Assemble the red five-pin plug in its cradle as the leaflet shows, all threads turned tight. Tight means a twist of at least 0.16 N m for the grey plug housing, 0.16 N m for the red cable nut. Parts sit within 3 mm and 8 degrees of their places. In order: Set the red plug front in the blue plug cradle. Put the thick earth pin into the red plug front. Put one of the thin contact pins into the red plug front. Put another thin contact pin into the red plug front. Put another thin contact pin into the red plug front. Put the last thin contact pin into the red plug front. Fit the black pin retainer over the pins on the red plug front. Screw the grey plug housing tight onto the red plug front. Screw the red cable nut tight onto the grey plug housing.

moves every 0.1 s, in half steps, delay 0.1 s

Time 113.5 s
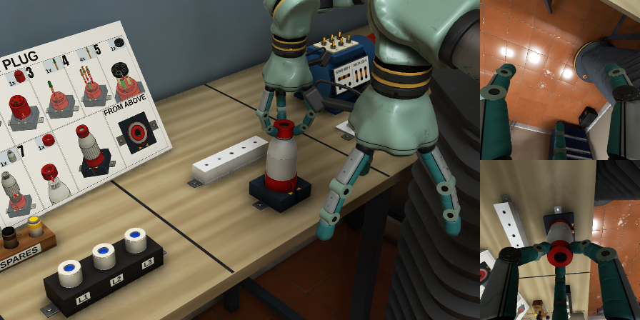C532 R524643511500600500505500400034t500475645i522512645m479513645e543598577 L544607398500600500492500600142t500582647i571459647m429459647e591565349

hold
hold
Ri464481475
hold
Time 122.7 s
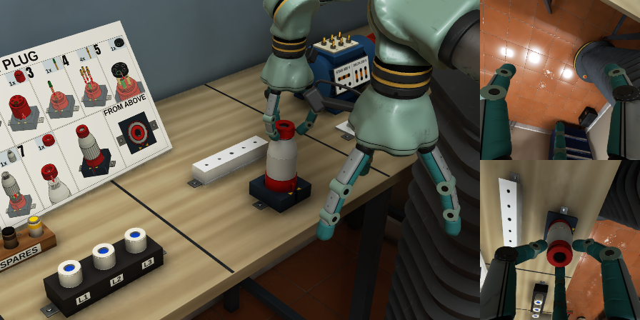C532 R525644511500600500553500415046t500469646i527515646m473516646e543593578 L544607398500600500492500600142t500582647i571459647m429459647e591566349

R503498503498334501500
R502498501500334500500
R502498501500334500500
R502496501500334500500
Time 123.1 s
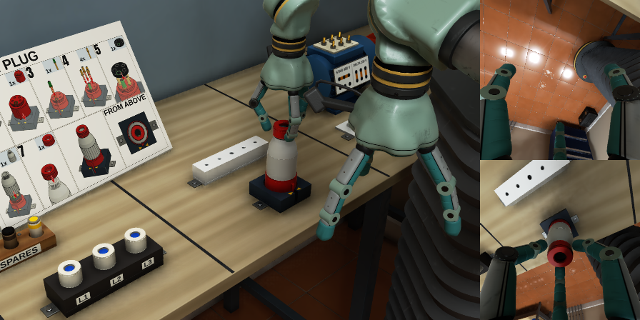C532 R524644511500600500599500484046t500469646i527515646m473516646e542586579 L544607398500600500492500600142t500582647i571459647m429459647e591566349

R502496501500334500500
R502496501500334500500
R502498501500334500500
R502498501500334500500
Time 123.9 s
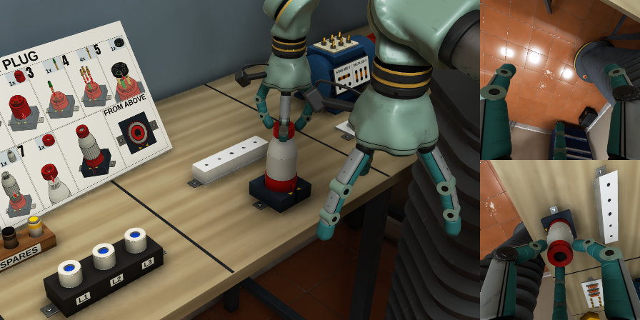C532 R525644511501600501487499599046t500469646i527515646m473516646e542572577 L544607398500600500492500600142t500582647i571459647m429459647e591566349

R502498501498334501500
R502498501500334500500
R502498501500334500500
R502496501500348500500
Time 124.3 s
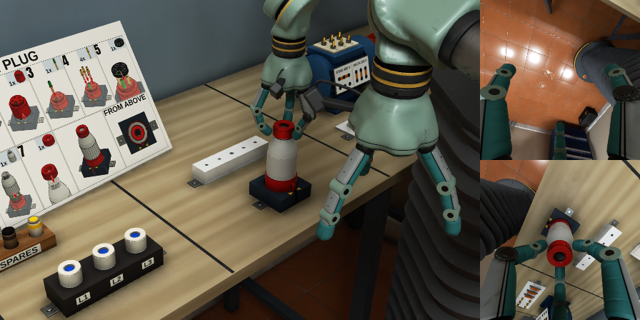C532 R524644511500600500416500554046t500469646i527515646m473516646e542566576 L544607398500600500492500600142t500582647i571459647m429459647e591566349

R502496501500370500500
R502496501500404500500t500505500i496498500m504498500
R502498501500442500500
Ri496498500m504498500
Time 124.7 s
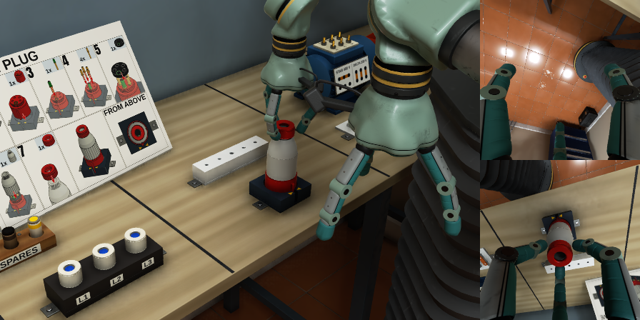C532 R524643510500600500400500490043t500471646i526515646m474515646e542563575 L544607398500600500492500600142t500582647i571459647m429459647e591566349

Rt500500501i496498500m504498500
Rt500512496i486492494m515491494
Rt500524488i472483483m529484483
Rt500531482i465479474m536480474
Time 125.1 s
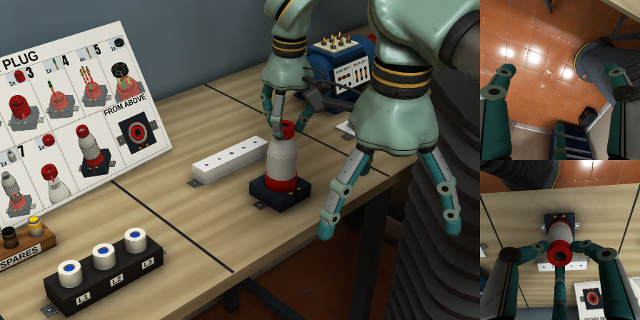C532 R524644511500600500401500483037t500473647i522513646m477513647e542563575 L544607398500600500492500600142t500582647i571459647m429459647e591566349

Rt500527485i468481478m532481477
R502496501500516500500t500525487i469482479m531481479
R502496501500544500500t500526486i467481477m532480477
R502496501500582500500t500527485i466480476m533479476
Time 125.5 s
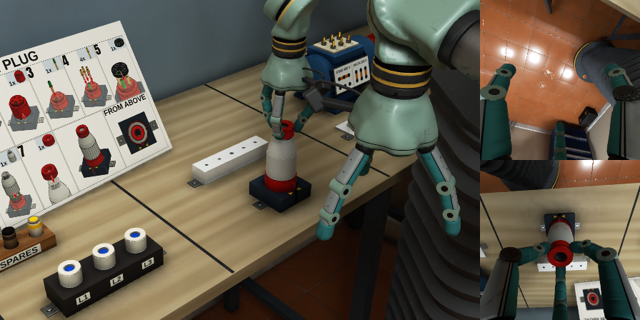C532 R525644511500600500401500486034t500475645i522513646m479514646e542564575 L544607398500600500492500600142t500582647i571459647m429459647e591566349

R503496503500618500500
R501496504500644500500
R502496501500658500500
R502496501500664500500
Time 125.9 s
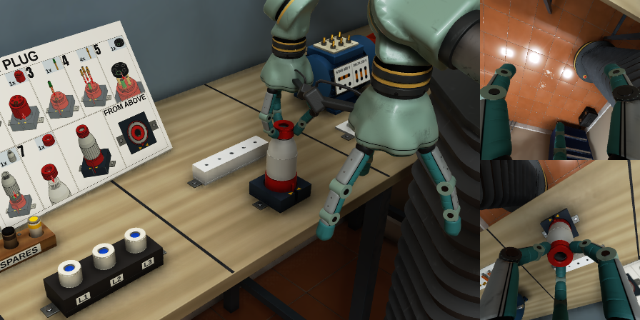C532 R524644511500600500410500544034t500475645i523512646m479514646e542567576 L544607398500600500492500600142t500582647i571459647m429459647e591566349

R502498501500666500500
R502498501500666500500e498544507
R502498501500666500500i465482476m532478477
R502496501500666500500
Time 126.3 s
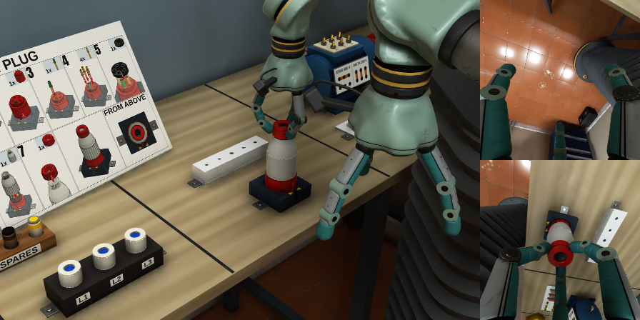C532 R524644511501600500465500594034t500475645i523512646m479514645e542571577 L544607398500600500492500600142t500582647i571459647m429459647e591566349

R502496501500666500500
R502496501500666500500
R502498501501666502500
R502498501501666502500
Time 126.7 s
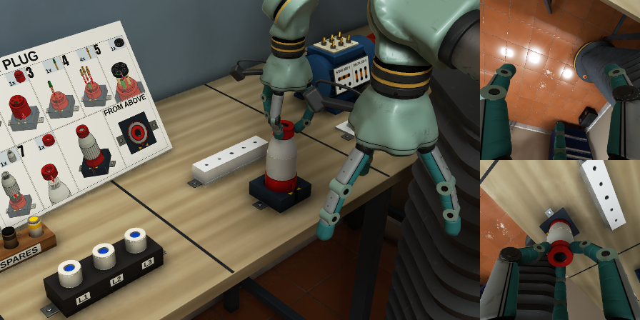C532 R524644511501600500558500581034t500475645i522513646m479513646e542579579 L544607398500600500492500600142t500582647i571459647m429459647e591566349

R502498501500666500500
R502498501500666500500
R502498501500668500500
R502498501500668500500
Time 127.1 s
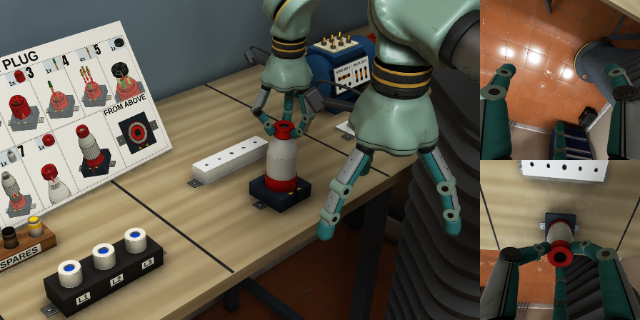C532 R524644511500600500598500519034t500475645i522513646m479513646e542584579 L544607398500600500492500600142t500582647i571459647m429459647e591566349

R502498501500666500500
R502498501500666500500
R502498501500664500500
R502498501500652500500
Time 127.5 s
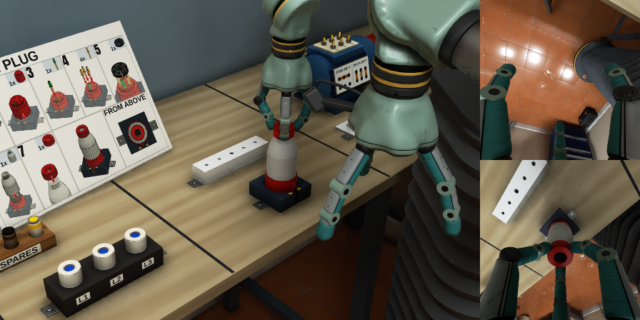C532 R524644511500600500570500428034t500475645i522513646m479513646e543592578 L544607398500600500492500600142t500582647i571459647m429459647e591566349

R502496501500632500500
R502498501500596500500t500527486m532477477
R502498501500558500500
hold
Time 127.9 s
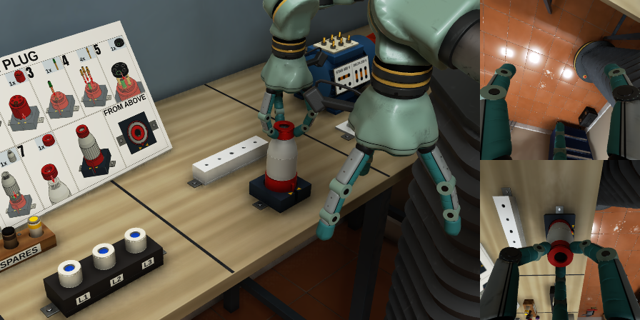C532 R524644511500600500515500401034t500475645i522513646m479513646e543596578 L544607398500600500492500600142t500582647i571459647m429459647e591566349

hold
hold
hold
hold
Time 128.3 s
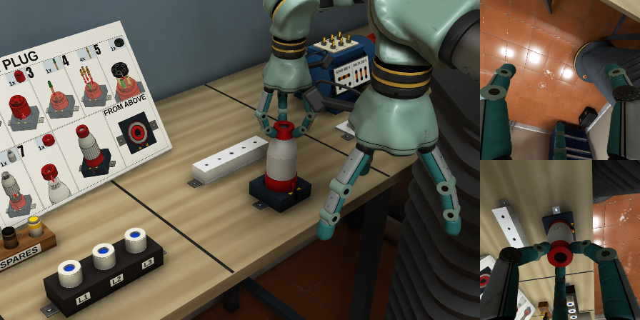C532 R524644511500600500503500400037t500473646i523513646m477514646e543597577 L544607398500600500492500600142t500582647i571459647m429459647e591566349

hold
Rt500514494i481490491m518488491
Rt500501500i499500500m501500500
Rt500499500i501501500m499501500
Rt500498500i502501500m498501500
Rt500498500i502501500m498501500
R502498501
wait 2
R502498501500484500500
R502498501501456502500
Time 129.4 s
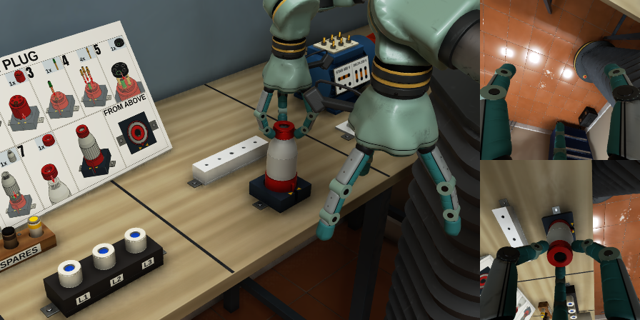C532 R525644511500600500504500400042t500471646i525515646m475515646e543597577 L544607398500600500492500600142t500582647i571459647m429459647e591566349

R502498501501418502500e496482501
R501496502500382500500
R501496502500358500500
R501496502500344500500t500499500i501501500m499500500
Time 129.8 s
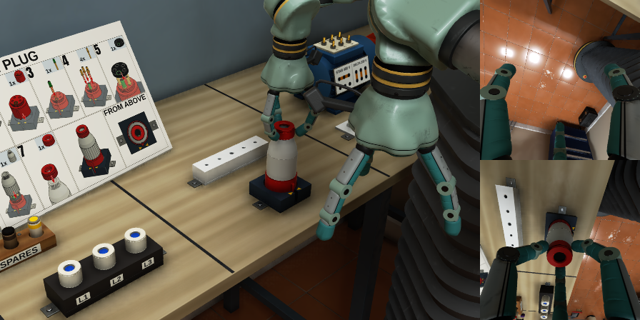C532 R525644510500600500544500410042t500471646i525515646m475515646e543595578 L544607398500600500492500600142t500582647i571459647m429459647e591566349

R503496503500338500500m498501500
R503498503500334500500t500498500i501501500
R503498503500334500500
R502498501500334500500i501500500
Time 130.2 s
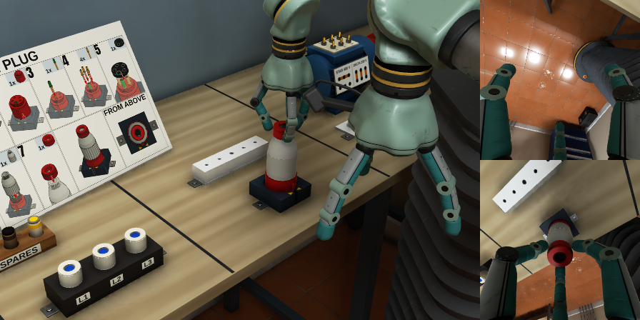C532 R525644511500600500596500474045t500470646i526515646m474516646e542588579 L544607398500600500492500600142t500582647i571459647m429459647e591566349

R502496501500334500500
R502496501499334498500
R502496501499334498500
R501498502499334498500
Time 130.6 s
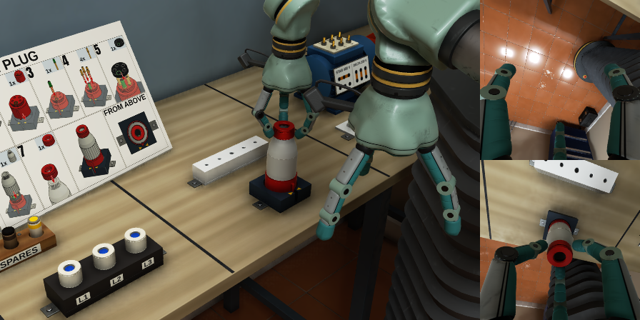C532 R525644511500600500575499566046t500469646i527515646m473516646e542579578 L544607398500600500492500600142t500582647i571459647m429459647e591566349

R501498502498334501500
R502498501498334501500
R502496501498334501500
R502496501500334500500
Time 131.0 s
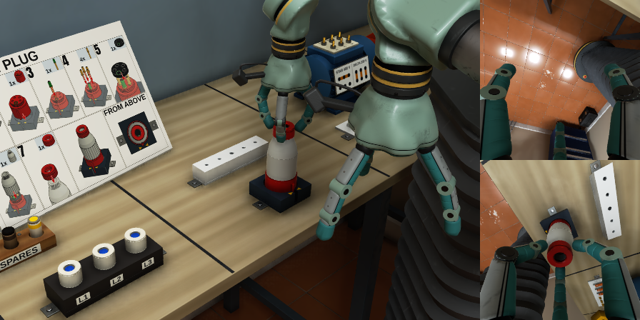C532 R524644511500600500498500600046t500469646i527515646m473516646e542573578 L544607398500600500492500600142t500582647i571459647m429459647e591566349

R503496503500334500500
R503498503500334500500
R502498501500334500500
R502498501500336500500
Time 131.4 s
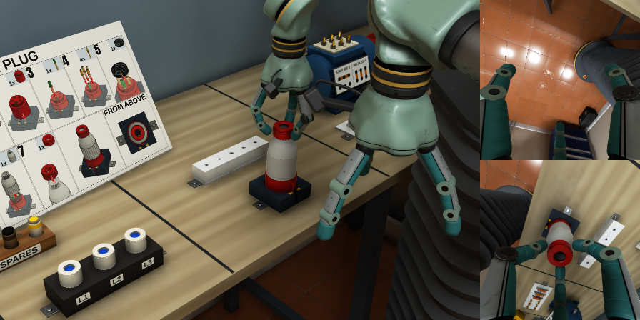C532 R525644511500600500422500563046t500469646i527515646m473516646e542568577 L544607398500600500492500600142t500582647i571459647m429459647e591566349

R502498501500348500500
R501498502500370500500
R503498503500404500500t500504500i496498500m503497500
R501498502500442500500
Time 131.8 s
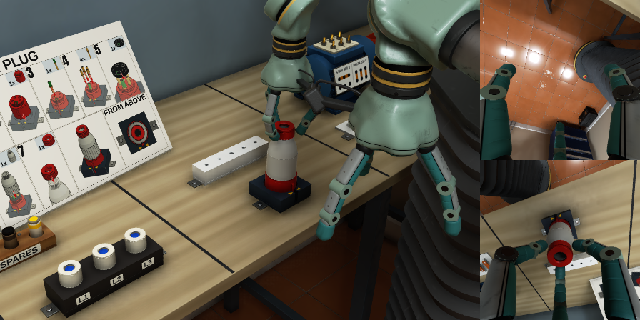C532 R524644511500600500400500495045t500470646i527515646m474516646e542564575 L544607398500600500492500600142t500582647i571459647m429459647e591566349

Rt500504500m503498500
Rt500499500i496498500m504498500
Rt500505499i494496498m507497498
Rt500518493i479487489m522488489
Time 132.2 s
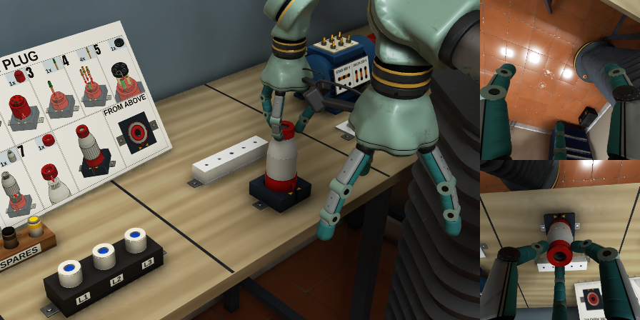C532 R524644511500600500401500483038t500472646i523514646m477513646e542563575 L544607398500600500492500600142t500582647i571459647m429459647e591566349

Rt500530485i467480477m533481477
Rt500532482i464478473m536479473
R502496501500516500500m535479475
R502496501500544500500
R502496501500582500500
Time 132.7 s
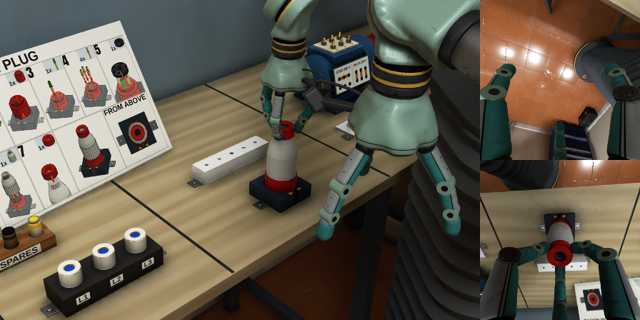C532 R524644511500600500401500486035t500474646i522514645m479513645e542563575 L544607398500600500492500600142t500582647i571459647m429459647e591566349

R502496501500618500500m533479475
R502496501500644500500
R502496501501658502500
R503496503501664502500
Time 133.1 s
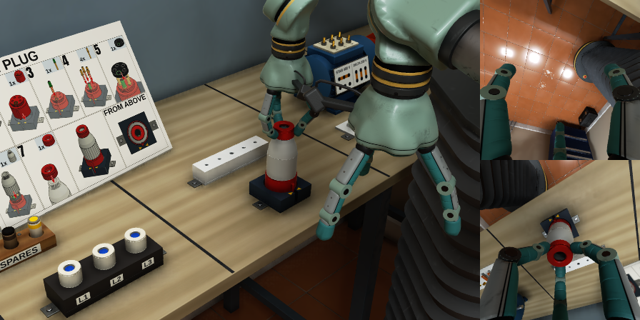C532 R524644511500600500410500544035t500474645i522514645m479513645e542567576 L544607398500600500492500600142t500582647i571459647m429459647e591566349

R502496501501666502500e498540509
R502496501500666500500
R502496501500666500500
R502496501500666500500i465476473m533478475
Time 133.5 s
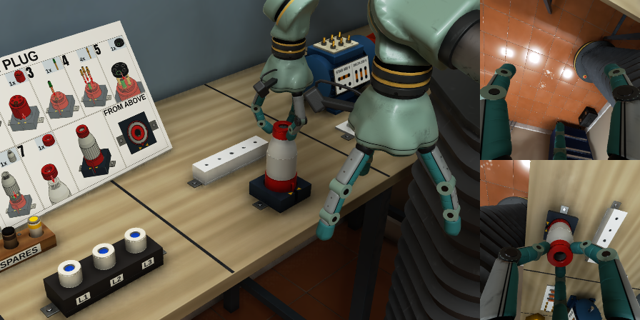C532 R524644511500600500475500597035t500474645i522514645m479513645e542573577 L544607398500600500492500600142t500582647i571459647m429459647e591566349

R503498503500666500500
R503498503501666502500
R502498501501666502500
R502496501500666500500
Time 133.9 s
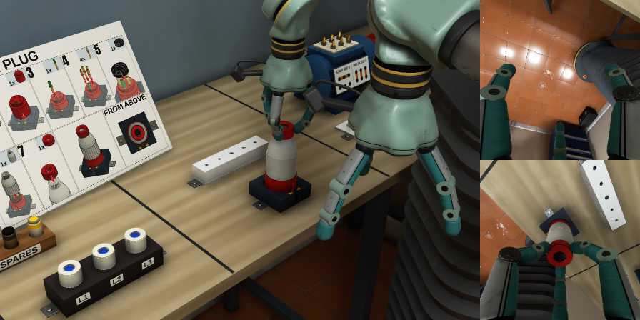C532 R524644511501600500549500587035t500474645i522514645m479513645e542577578 L544607398500600500492500600142t500582647i571459647m429459647e591566349

R502496501500668500500
R502496501500668500500
R502498501500668500500
R502498501500666500500i466475473
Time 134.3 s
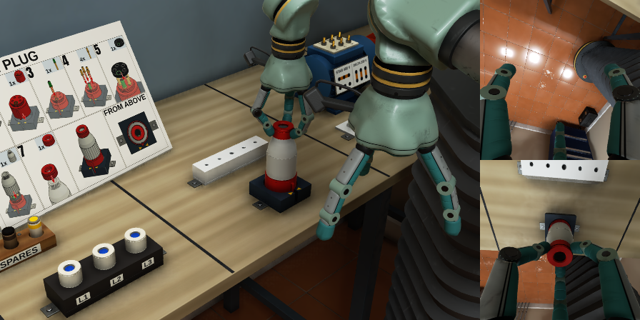C532 R524644511500600500600500507035t500474645i522514645m479513645e542585579 L544607398500600500492500600142t500582647i571459647m429459647e591566349

R502498501500666500500
R502496501500666500500
R502498501500666500500
R502498501500652500500e503550489
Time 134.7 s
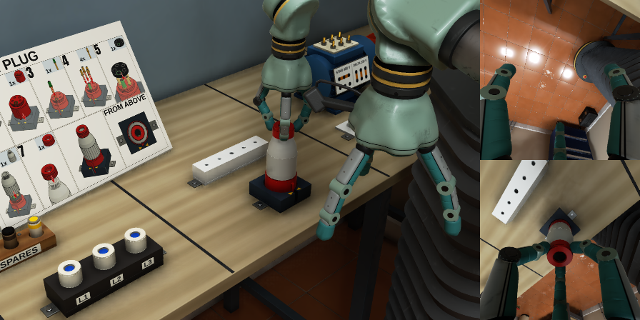C532 R524645511500600500570500428035t500474646i522513645m479513645e543592579 L544607398500600500492500600142t500582647i571459647m429459647e591566349

R502498501500630500500m532478476
R504496501500596500500
R502496501500558500500i462481473m529474476
Ri460485473m526472477
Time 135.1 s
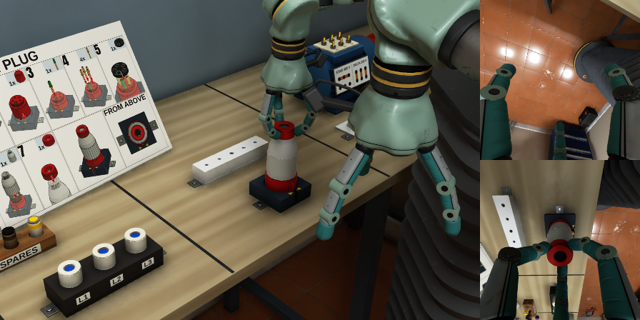C532 R524645511500600500515500401035t500474645i526507645m483516645e543597578 L544607398500600500492500600142t500582647i571459647m429459647e591566349

R505496503500512500500
Ri458487473m524470477
hold
Rt501530483i458488473m524469477
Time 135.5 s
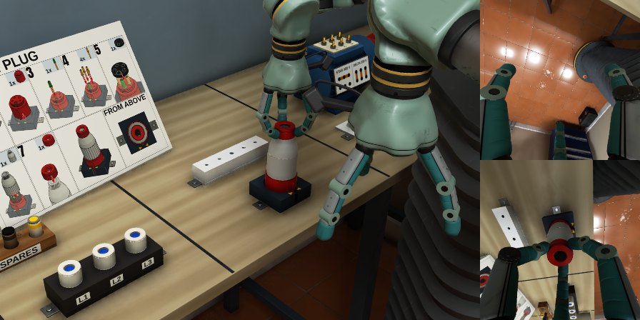C532 R524645511500600500503500400034t500474645i526507645m483515645e543598577 L544607398500600500492500600142t500582647i571459647m429459647e591566349

hold
hold
R502496501500516500500t501531483i459488473m524469476
R502496501500528500500
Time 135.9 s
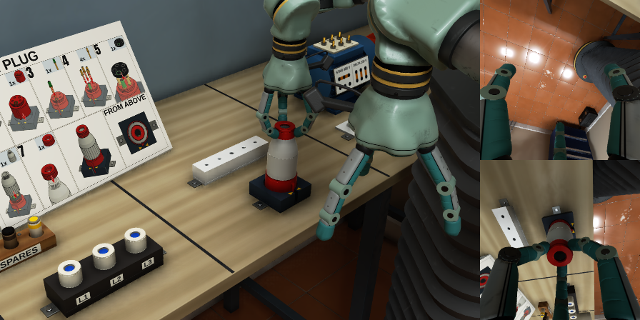C532 R525645511500600500503500400034t500474645i525508645m482514645e543598577 L544607398500600500492500600142t500582647i571459647m429459647e591566349

R502496501500530500500
hold
Rt501530483i460488474m528472475
hold
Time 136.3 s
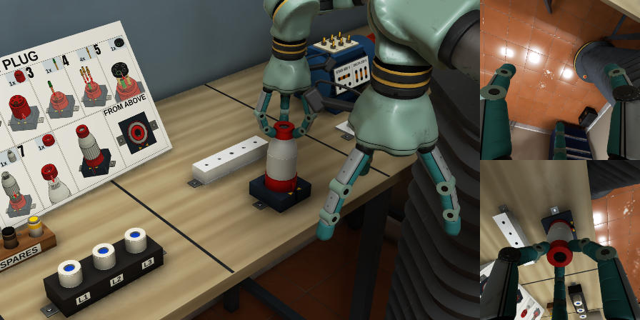C532 R524645511500600500492500400034t500474645i524509645m479511645e543599577 L544607398500600500492500600142t500582647i571459647m429459647e591566349

hold
hold
Rt501530483i459489473
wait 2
R502496501500518500500t501530483i458490473
R502496501500530500500t501530484m528471475
R502496501500532500500
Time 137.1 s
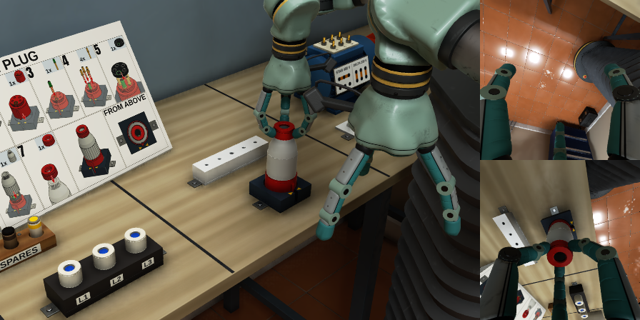C532 R524645511500600500489500401034t500475645i524509645m479512645e544599577 L544607398500600500492500600142t500582647i571459647m429459647e591566349

Rt501530484i458491473
Rt501530484
Rt501529484i457492473
Rt501529484m527469475
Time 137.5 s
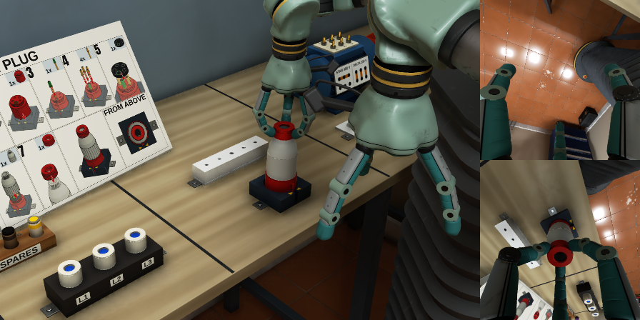C532 R524645511500600500479500402034t500475645i524509645m480513645e544600577 L544607398500600500492500600142t500582647i571459647m429459647e591566349

Rt501529484i457493473
Rt501529484
Rt501529484i456493473
Rt501529484i456494473m526468475
Rt501529483m526468474
Rt501529484
Rt501529484
Rt501523489i463492479m524475481
Rt500508497i488497496m508491496
Rt500499500i501500500m499500500
Rt500498500i501501500m498500500
Rt500498500i501502500m497500500
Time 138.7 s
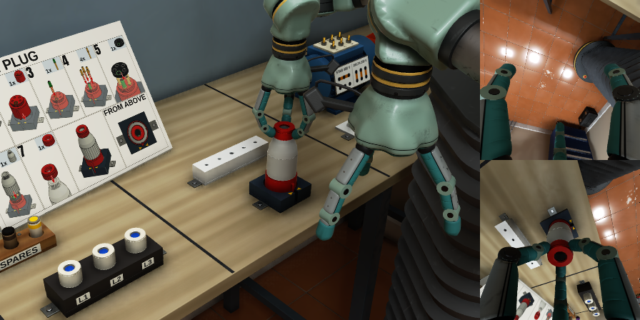C532 R524644511500600500478500402037t500473645i526510646m479515646e544600577 L544607398500600500492500600142t500582647i571459647m429459647e591566349

hold
R502494501t500497500i502502500m497500500
R502476501t500495500i503504500m494502500
R502454501t500494500i504504500
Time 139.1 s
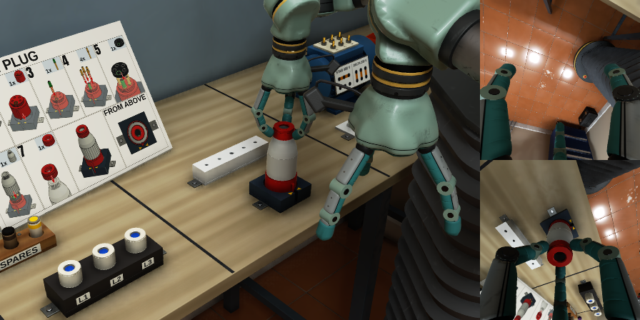C532 R525644511500600500477500403042t500470645i527512646m475515646e543599577 L544607398500600500492500600142t500582647i571459647m429459647e591566349

R508434500t500487501i510508501m489507501
R516420499t500485501i513510501m486508501
R532408495e488432493
R544402494e488426495
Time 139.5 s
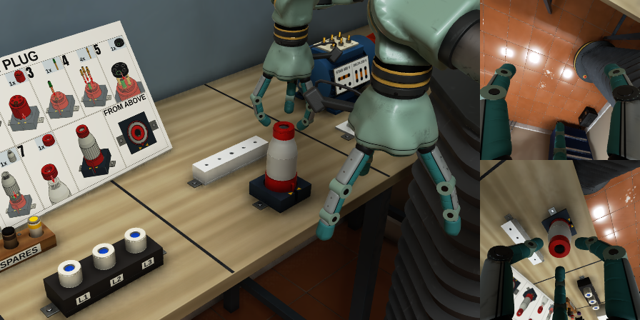C532 R526635510500600500477500403070t500456646i537520647m463521647e542592576 L544607398500600500492500600142t500582647i571459647m429459647e591566349

R546406493
R542424494
R530448496
R516470499
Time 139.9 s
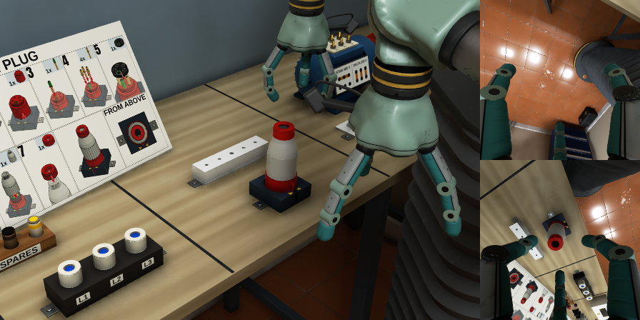C532 R531623509499600500477500403079t500453647i541524647m459524647e541584576 L544607398500600500492500600142t500582647i571459647m429459647e591566349

hold
hold
hold
hold
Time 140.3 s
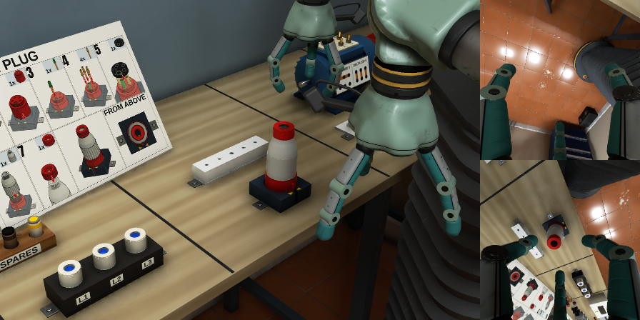C532 R533620509500600500477500403079t500452647i541524647m459524647e540582575 L544607398500600500492500600142t500582647i571459647m429459647e591566349

hold
hold
R502498501
hold
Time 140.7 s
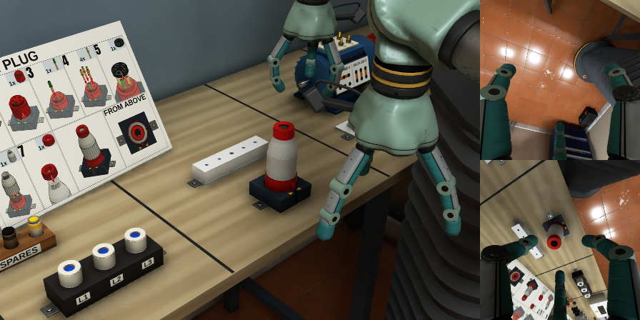C532 R533619509500600500477500403079t500452647i541524647m459524647e540582575 L544607398500600500492500600142t500582647i571459647m429459647e591566349

hold
hold
hold
hold
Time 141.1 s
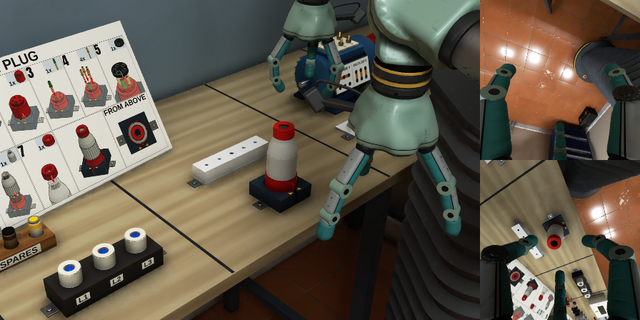C532 R533619509500600500477500403079t500452647i541524647m459524647e540582575 L544607398500600500492500600142t500582647i571459647m429459647e591566349

done
